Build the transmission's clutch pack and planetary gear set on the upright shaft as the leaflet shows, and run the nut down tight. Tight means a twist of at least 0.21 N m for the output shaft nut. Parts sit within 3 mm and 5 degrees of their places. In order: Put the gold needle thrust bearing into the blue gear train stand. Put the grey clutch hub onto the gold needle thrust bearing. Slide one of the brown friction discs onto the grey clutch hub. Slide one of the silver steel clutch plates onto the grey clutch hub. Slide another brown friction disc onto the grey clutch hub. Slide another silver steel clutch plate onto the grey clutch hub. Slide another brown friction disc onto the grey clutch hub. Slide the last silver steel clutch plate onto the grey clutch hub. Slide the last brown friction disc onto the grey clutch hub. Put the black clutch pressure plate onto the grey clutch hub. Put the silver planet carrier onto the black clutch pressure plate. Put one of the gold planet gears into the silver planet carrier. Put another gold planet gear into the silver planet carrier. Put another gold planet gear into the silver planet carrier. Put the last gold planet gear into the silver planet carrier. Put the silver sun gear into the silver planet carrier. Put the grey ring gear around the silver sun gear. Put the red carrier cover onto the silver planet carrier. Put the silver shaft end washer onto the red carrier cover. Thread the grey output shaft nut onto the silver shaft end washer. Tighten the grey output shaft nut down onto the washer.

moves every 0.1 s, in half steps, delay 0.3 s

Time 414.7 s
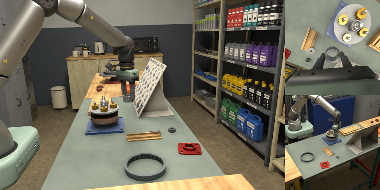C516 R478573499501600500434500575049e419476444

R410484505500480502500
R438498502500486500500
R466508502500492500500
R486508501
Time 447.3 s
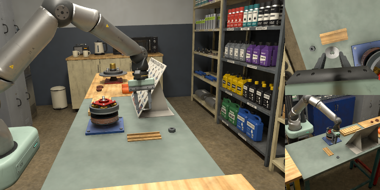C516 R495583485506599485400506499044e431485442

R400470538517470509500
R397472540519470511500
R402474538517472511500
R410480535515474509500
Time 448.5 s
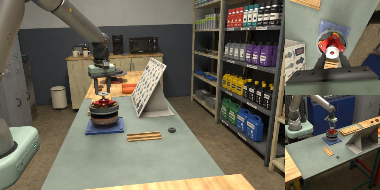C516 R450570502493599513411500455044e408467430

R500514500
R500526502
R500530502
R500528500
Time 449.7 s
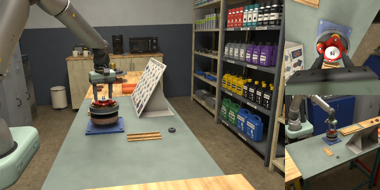C516 R450577502494599513411500455058e412469432

R506466498500498500500
R524460493500492498500
R553472485498482498500
R579494479496474498484
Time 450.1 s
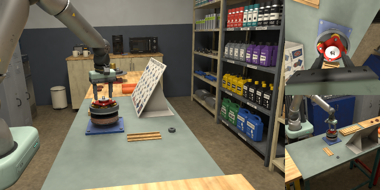C516 R450575502494599513411500454058e411468432

R596516474496470496500
R602530472496466496500
R602538472496466496500
R600542472496468494500
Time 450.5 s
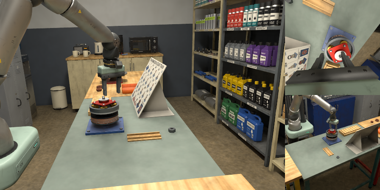C516 R464571498494599510419501442042e415470430

R600544472496468494500
R600544474496468494500
R600546474496468494500
R598544474496468494500
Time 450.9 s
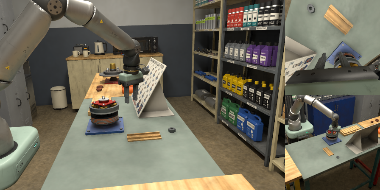C516 R486579492495600506436501423042e430480430

R598544474496468496500
R596546476498470494500
R594548476498472494500
R575542480498476496500
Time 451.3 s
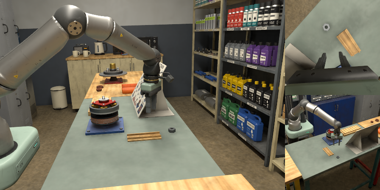C516 R508589486497600502457501410042e444494430

R547534489498484496500
R522522495
R508510498500498498500
hold
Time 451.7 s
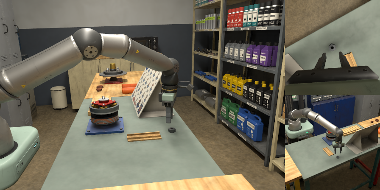C516 R526598481499600500476500403042e455511432

hold
R500498502
R500506502500498500500
R498520502500492500500
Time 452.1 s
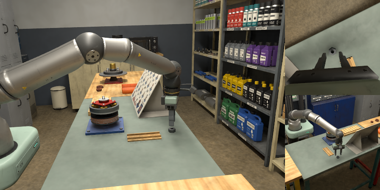C516 R527600481500600500478500402042e456514432

R498534500500492500500
R498540500500494500500
R498534500
R500518500
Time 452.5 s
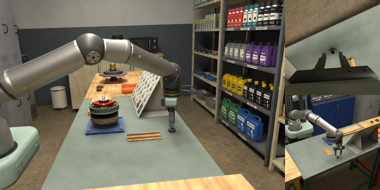C516 R527603481500600500482500402042e456515432

R500506500
hold
R500502500
R500500500500500500460
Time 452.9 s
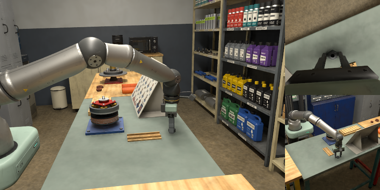C516 R527609481500600500483500401042e458518432

R500500500500500500460
R500500500500500500470
hold
hold
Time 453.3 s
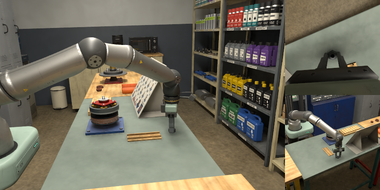C516 R527609481500600500483500401027e458518432

hold
R496484502
R486466503500498500500
R459454510500496500500
R433450516500494500500
R415446521500490500500
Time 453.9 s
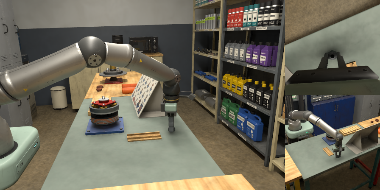C516 R526607481500600500484500401027e457517432

R406448524500490502500
R402450524500490502500
R402452526500490502500
R402450526498488502500
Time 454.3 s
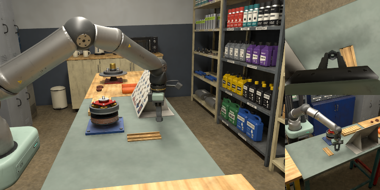C516 R511596485501600500489500401027e450503430

R402452526498488502500
R402452526500490500500
R402452524500490500500
R402452524500488502500
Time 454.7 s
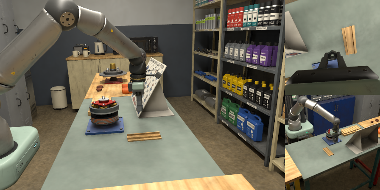C516 R490585491501600500498500400027e439488429

R402454526500490502500
R406458524500490502500
R414464523500490502500
R439480516
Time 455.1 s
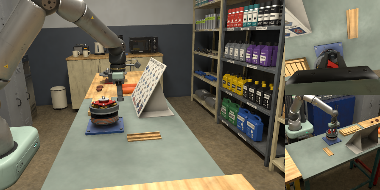C516 R468575496501600500506500400027e426476429

R463498510500496500500
R486504505
R496500502
hold
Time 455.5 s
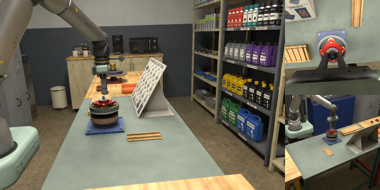C516 R452569500501600500511500401027e415470429

hold
R500510498
R500518498
R500520498
R500518498
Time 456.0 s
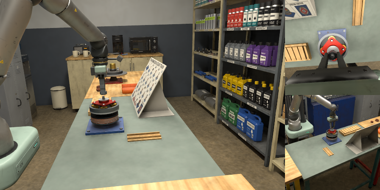C516 R451570501501600500512500401027e414469429

hold
R502506502
hold
hold
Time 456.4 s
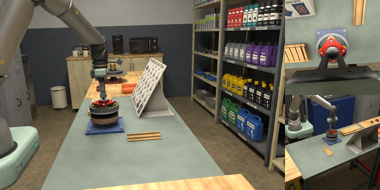C516 R451573500500600500512500401027e416470430

R502506502500542500500
R502506502502586500500
R502506502500602500500
R502506502500604500500
R502504502502604498500
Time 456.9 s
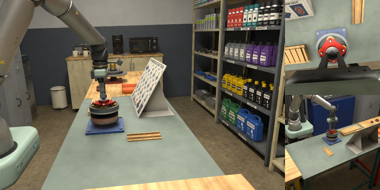C516 R451573500500600500499500400027e415470430

R502504502500604498500
R500504502500602500500
R500504502502602500500
R500504502500604498500
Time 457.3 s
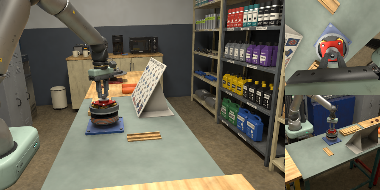C516 R451573500500600500430500429027e411469434

R500504500500604498500
R500504500502604498500
R500504500502604498500
R500504502500604498500
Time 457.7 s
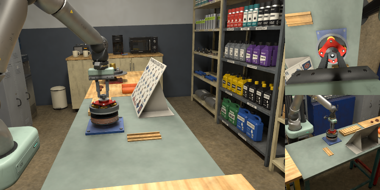C516 R451573500500600499400500498027e407468437

R500504502500604498500
R500504502500604498500
R498504502500604498500
R498504502500604498500
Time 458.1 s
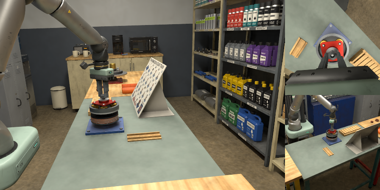C516 R451574500500600500428500569027e404467440

R498504502500602498500
R498504502500602498500
R498504502500604498500
R498504502500604500500
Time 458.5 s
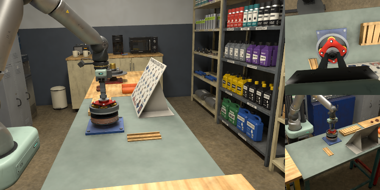C516 R451574500500600500497500600027e401467442

R498502504500604500500
R500502504500604498500
R500502504500602498500
R500502504500604500500
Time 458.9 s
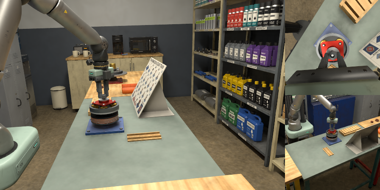C516 R451574500500600500568500573027e398467445

R500502504500604500500
R500502504500602498500
R500502504500596498500
R500502504500560500500
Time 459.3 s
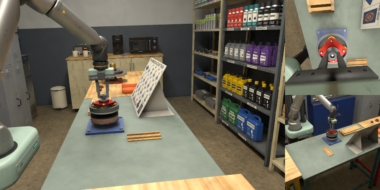C516 R451574500500600500600500504027e396467447

R500502504500522500500
hold
hold
R500502504500500498515
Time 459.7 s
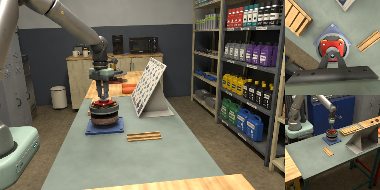C516 R451574500500600500583500444027e394467449

hold
hold
hold
R502500500500492500500
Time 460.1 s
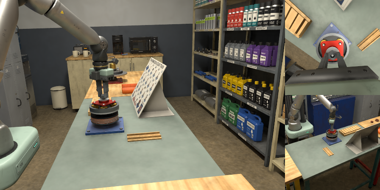C516 R451574500500600500581500442029e393467449

R502500500500454500500
R500500498500412500500
R500500498500394500500
R500500500500390500500
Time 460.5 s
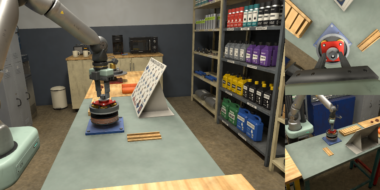C516 R451574501501600500583499444042e393467449

R500500502500390500500
R500500500498390500500
R500500500498392500500
R500500500500392502500
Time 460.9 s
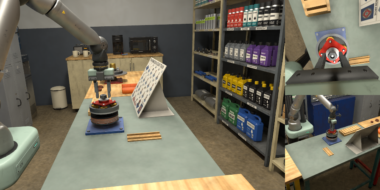C516 R451574500501600500599499515042e396467447

R500500500500390502500
R500500500500390500500
R500500500500390500500
R500500500500390500500
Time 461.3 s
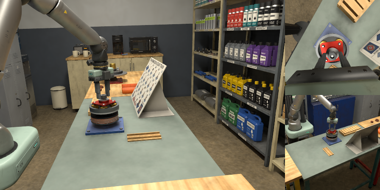C516 R451574500500600500556500583042e399467444

R500500500500390500500
R500500500498392500500
R500500500498392500500
R500500500500390500500
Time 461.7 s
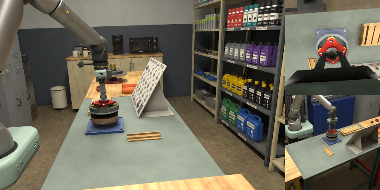C516 R451574500500600500475500597042e402467442

R498500500500390500500
R500502500500390500500
R500502500498390500500
R500500500498392500500
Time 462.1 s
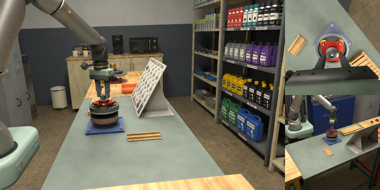C516 R451574500501600500412500547042e405467439

R500498500500390500500
R502500500500390500500
R500500500500392500500
R500500500500398500500
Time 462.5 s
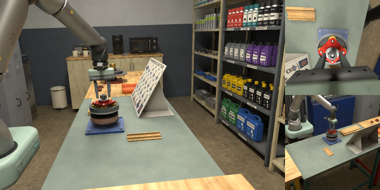C516 R451574500501600500406500466042e408468436

R500500498500428500500
R500502500500460500500
R500504500500470500500
R502508500500470500500
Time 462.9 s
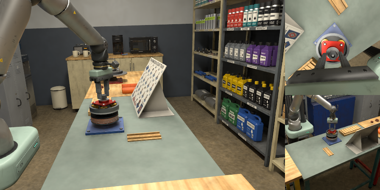C516 R451574500501600500460500408042e412469432

R502506500500480500500
hold
hold
R500500500500500500460
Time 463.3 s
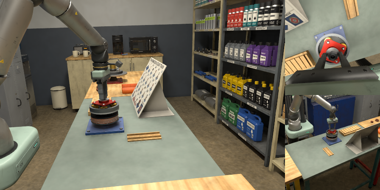C516 R451575500501600500488500401042e415470431

R500500500500500500460
R500500500500500500460
R500500502500500500490
R500500502500508500490
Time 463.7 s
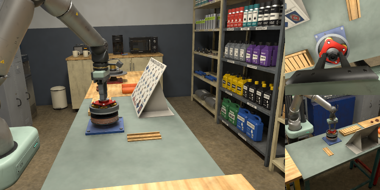C516 R451575500501600500491500400042e415470431

R500500502500546500490
R500500502500584500500
R500500502500602500500
R500500504500606500500
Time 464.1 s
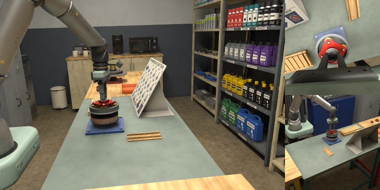C516 R451575500501600500489500401027e415470431

R500500504502608500500
R500500504502608500500
R500500504500606500500
R502500504500606498500
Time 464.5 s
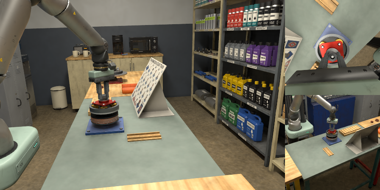C516 R451575500500600499427500432027e411469435

R502500504502606498500
R502500504502606498500
R502500504502608498500
R502500504502608498500
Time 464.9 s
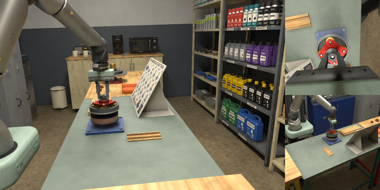C516 R451575500500600499400500506027e407468438

R504498504500606498500
R504498504500606498500
R504498504500608498500
R504498502500608498500
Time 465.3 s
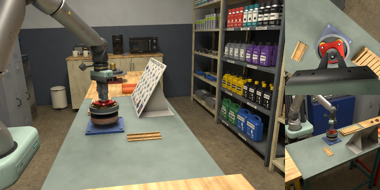C516 R451575500500600500435500576027e404467441

R504498502500606498500
R504498502500606498500
R504498502500608498500
R504498502500608498500
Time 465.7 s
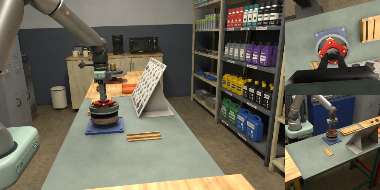C516 R451575500499600500510500600027e401467443

R504498502500606498500
R502498500500606498500
R502498500498608498500
R502498500498608500500
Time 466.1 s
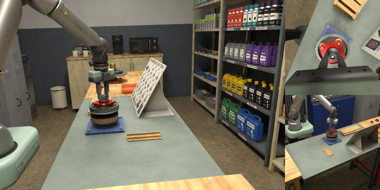C516 R451575500500600500579500562027e398467446

R502498500500606500500
R502498500500598498500
R502498500498560500500
hold
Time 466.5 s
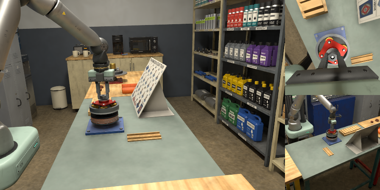C516 R451575500500600500599500485027e395467449

R500498500500502500500
hold
hold
hold
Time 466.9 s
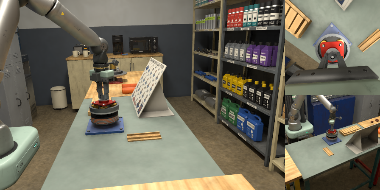C516 R451575500500600500582500442027e394468451

hold
R500496500
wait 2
R500496500500500500515
hold
R500498500
hold
R500500500498476500500
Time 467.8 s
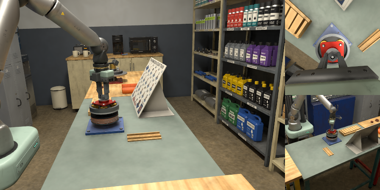C516 R451575500500600500582500442043e393467450

R500500500500432500500
R500502500500400500500
R500500498500392500500
R500500500500390500500
